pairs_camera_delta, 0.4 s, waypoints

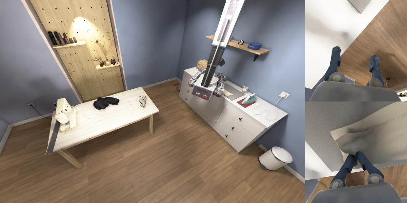R 1220 -299 2181, -1 73 68, 45 61 -65, 2. L 1022 -433 2226, 0 74 68, -61 53 -58, 72. Base. Camera 1303, 0 -74 -68

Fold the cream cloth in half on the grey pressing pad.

R: position x=+20 y=-17 z=-71 rotation rx=+6.4 ry=-2.2 rz=+2.5 grip=+2 | L: position x=+0 y=+0 z=+0 rotation rx=+0.1 ry=+0.0 rz=+0.1 | base forward=+0 left=+0 turn_left=+0.0
